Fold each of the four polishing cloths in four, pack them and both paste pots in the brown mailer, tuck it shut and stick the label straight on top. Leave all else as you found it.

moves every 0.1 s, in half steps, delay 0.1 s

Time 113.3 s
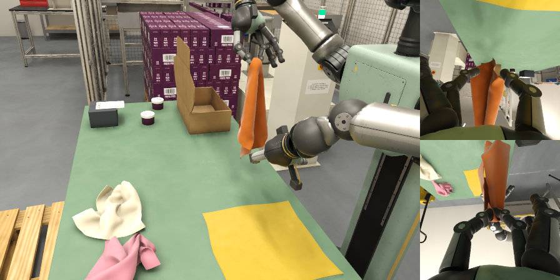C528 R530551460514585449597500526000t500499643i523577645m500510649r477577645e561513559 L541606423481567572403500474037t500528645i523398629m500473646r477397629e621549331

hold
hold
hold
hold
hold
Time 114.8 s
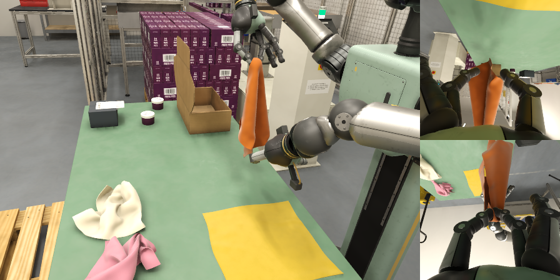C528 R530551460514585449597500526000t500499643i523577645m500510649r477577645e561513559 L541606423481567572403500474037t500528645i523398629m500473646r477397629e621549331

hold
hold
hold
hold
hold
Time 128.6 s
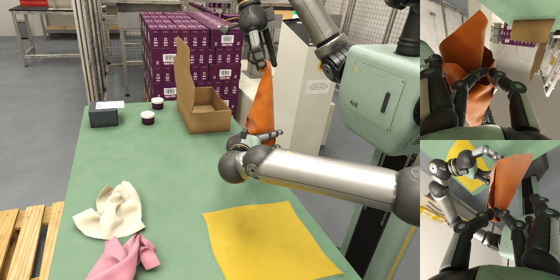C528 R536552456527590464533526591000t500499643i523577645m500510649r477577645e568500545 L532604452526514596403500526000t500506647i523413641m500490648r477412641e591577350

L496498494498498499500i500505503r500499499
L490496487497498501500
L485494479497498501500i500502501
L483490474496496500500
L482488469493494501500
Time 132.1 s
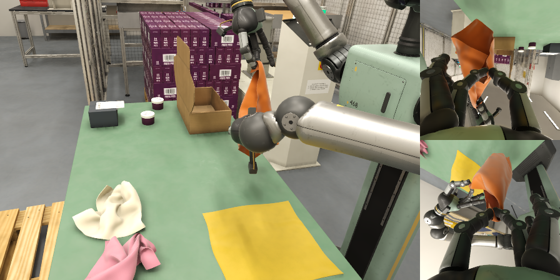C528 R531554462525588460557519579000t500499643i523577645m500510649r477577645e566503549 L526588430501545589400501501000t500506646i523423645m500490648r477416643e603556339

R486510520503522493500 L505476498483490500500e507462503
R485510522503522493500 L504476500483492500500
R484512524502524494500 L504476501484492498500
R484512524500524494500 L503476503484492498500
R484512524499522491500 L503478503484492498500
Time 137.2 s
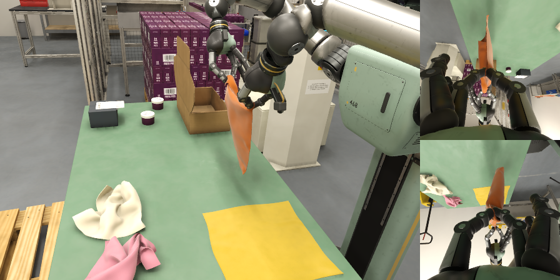C528 R514571483515582445597500526000t500500643i523577645m500511649r477577645e562524573 L528571432485582556403500474000t500501644i523423645m500490648r477416643e604526351

hold
hold
hold
hold
hold
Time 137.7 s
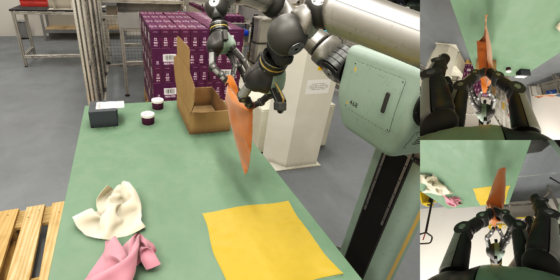C528 R514571483515582445597500526000t500500643i523577645m500511649r477577645e562524573 L528571432485582555403500474000t500501644i523423645m500490648r477416643e604526351

hold
hold
hold
hold
hold
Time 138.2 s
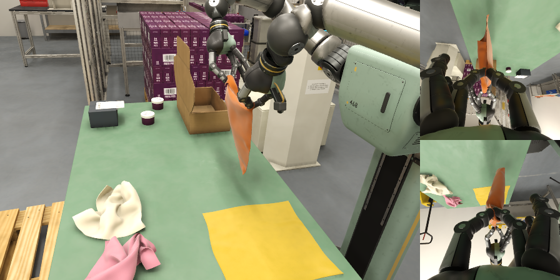C528 R514571483515582445597500526000t500500643i523577645m500511649r477577645e562524573 L528571432485582555403500474000t500501644i523423645m500490648r477416643e604526351

hold
hold
hold
R503496499500494504500
R503496499499486508500
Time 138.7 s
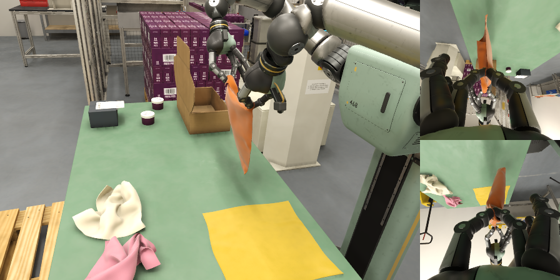C528 R514571483515582445596500526000t500500643i523577645m500511649r477577645e562524573 L528571432485582555403500474000t500501644i523423645m500490648r477416643e604526351

R503498499499478513500
R502498501500472517500
R502498501501470520500
R502498501499470519500
R502498501499468519500
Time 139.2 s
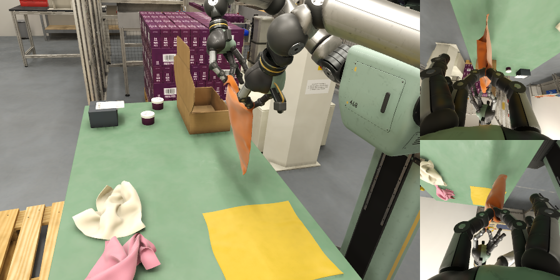C528 R514571483516584448585515550000t500500643i523577645m500511649r477577645e563520570 L528571432485582556403500474000t500501644i523423645m500490648r477416643e604526351

R502498501501470520500
R502498501501470520500
R502498501499470519500
R502498501499470519500
R502498501499470519500
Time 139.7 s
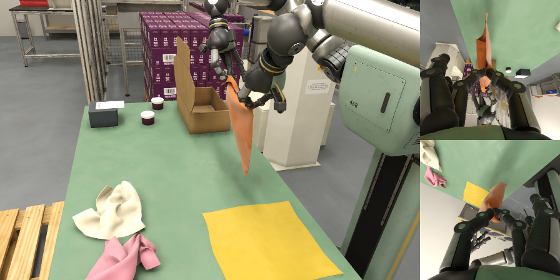C528 R513571484515586451565528570000t500500643i523577645m500511649r477577645e564517568 L528571432485582556403500474000t500501644i523423645m500490648r477416643e604526351

R502498501499470519500e496492488
R502498501501468520500
R500498500501470520500
R502498501499470519500e495498491
R502498501499470519500
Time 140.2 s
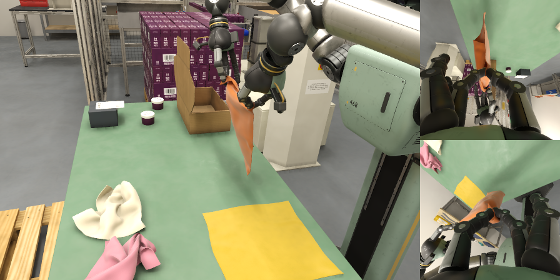C528 R513571484513588455537538585000t500500643i523577645m500511649r477577645e565514566 L528571432485582556403500474000t500501644i523423645m500490648r477415643e604525351

R501498503499470519500
R501498503499470519500
R502498501501470520500e499496493
R502498501501470520500
R502498501500470517500e493506497
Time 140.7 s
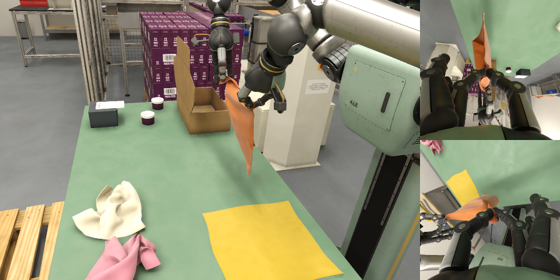C528 R513571484509590457504543590000t500500643i523577645m500511649r477577645e565513566 L528571432485582556403500474000t500501644i523423645m500490648r477415643e604525351

R501498503499476514500
R501498503500482511500
hold
hold
hold
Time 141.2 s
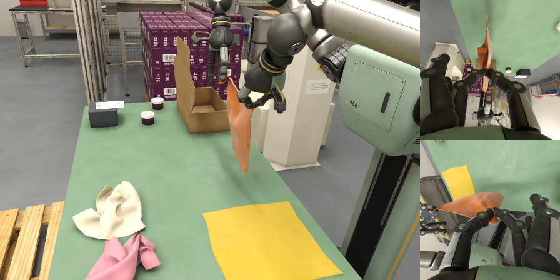C528 R512571485508591458485542589000t500500643i523577645m500511649r477577645e565514566 L528571432485582556403500474000t500501644i523423645m500490648r477415643e604526351

hold
hold
hold
R503500499499498502500
hold
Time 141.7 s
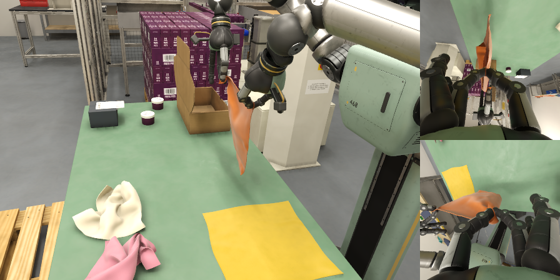C528 R512571485507591458484542589000t500500643i523577645m500511649r477577645e565514566 L528571432485582556403500474000t500501644i523423645m500490648r477415643e604525351

R504498500500500500500
hold
hold
R502498501
hold
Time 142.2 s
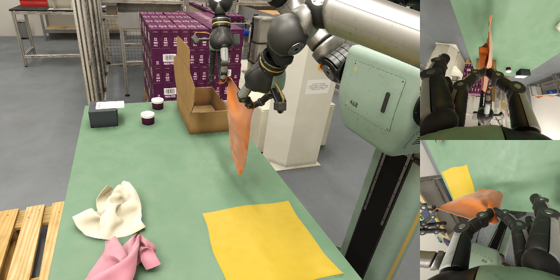C528 R512571485508591458484542589000t500500643i523577645m500511649r477577645e565514566 L528571432485582556403500474000t500501644i523423645m500490648r477415643e604525351

hold
hold
hold
hold
hold
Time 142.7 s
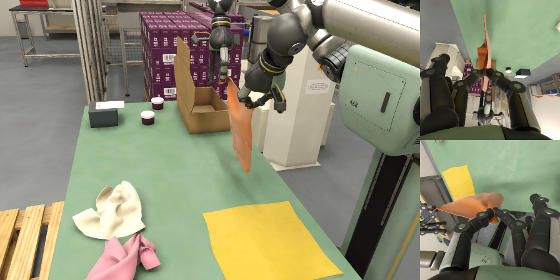C528 R512571485508591458484542589000t500500643i523577645m500511649r477577645e565514566 L528571432485582556403500474000t500501644i523423645m500490648r477415643e604526351

hold
hold
hold
hold
hold
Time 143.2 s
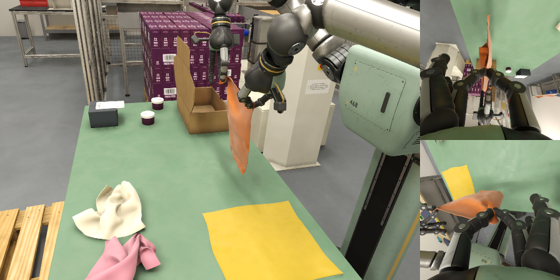C528 R512571485508591458484542589000t500500643i523577645m500511649r477577645e565514566 L528571432485582556403500474000t500501644i523423645m500490648r477415643e604526351

hold
hold
hold
hold
hold
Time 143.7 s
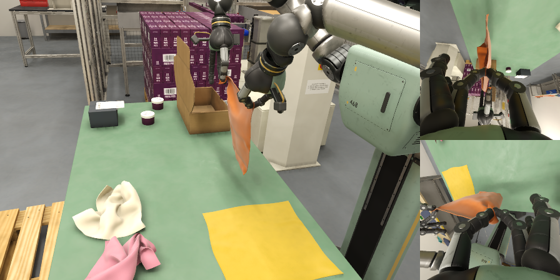C528 R512571485508591458484542589000t500500643i523577645m500511649r477577645e565514566 L528571432485582556403500474000t500501644i523423645m500490648r477415643e604526351

hold
hold
hold
hold
hold
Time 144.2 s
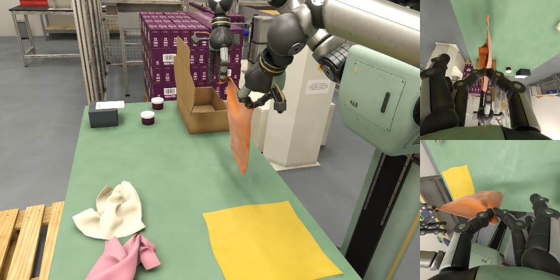C528 R512571485508591458484542589000t500500643i523577645m500511649r477577645e565514566 L528571432485582556403500474000t500501644i523423645m500490648r477415643e604526351

hold
hold
hold
hold
hold
hold
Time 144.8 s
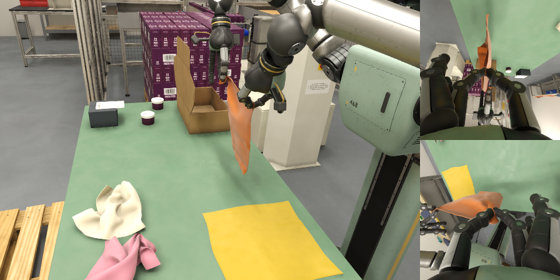C528 R512571485508591458484542589000t500500643i523577645m500511649r477577645e565514566 L528571432485582556403500474000t500501644i523423645m500490648r477415643e604526351

hold
R516494502502500501500 L516494504
R531490504504500501500 L531490508
R548486509504500501500 L549486513
R562486512506500502500 L561488516
R568490514506500500500 L565492515e527500481
